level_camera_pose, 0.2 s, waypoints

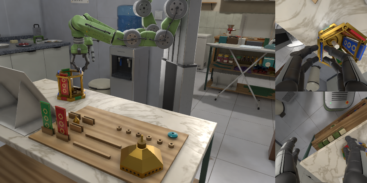R -340 314 1476, 0 100 0, 42 0 -91, 126, tips 18 -74 147, 18 74 147, -18 74 147, -18 -74 147. L -324 323 1206, 0 100 3, -98 1 -21, 14, tips 18 15 147, 18 -15 146, -18 -14 146, -18 14 146. Base. Camera 1315, 1 35 94, 100 -3 0
R415578619500600500542500409126t500500500i500500500m500500500r500500500 L419581551500600503402501479014t500500500i500500500m500500500r500500500 B500500500

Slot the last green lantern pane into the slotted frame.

R415579619500600500542500409126 L419576551500600503402501479018t500502500i500499500m500497500r500502500
